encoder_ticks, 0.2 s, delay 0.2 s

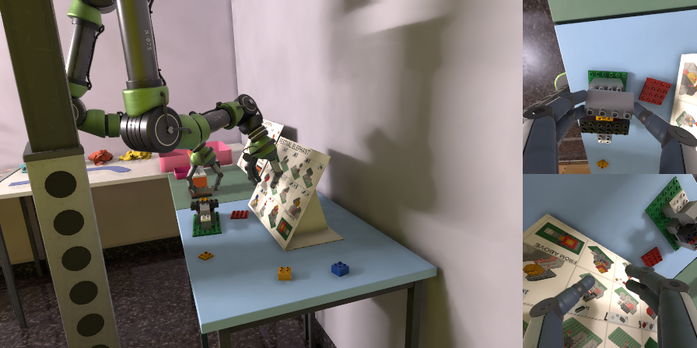R joints -28 -7 104 -33 -89 -85, 434 -81 173, 11 20 -97, -43 89 13, 42, tips 0 -30 146, 12 29 147, -12 29 147. L joints -8 -29 111 14 -45 158, 326 166 117, -2 0 -100, 92 -40 -2, 57, tips 0 37 145, 12 -38 147, -12 -38 147. Torso joints 830. Base. Camera -111 -1032 492, 47 84 -26, 86 -50 -6
1731,1972,3230,1676,1035,1075,42,0,-30,146,12,29,147,-12,29,147,1952,1722,3310,2207,1534,3849,57,0,37,145,12,-38,147,-12,-38,147,830,0,0,2048

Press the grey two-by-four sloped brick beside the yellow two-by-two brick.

1731,1971,3230,1676,1035,1075,42,0,-29,146,12,30,147,-12,29,147,1959,1716,3302,2196,1550,3867,42,0,10,138,12,-16,143,-12,-16,143,830,0,0,2048
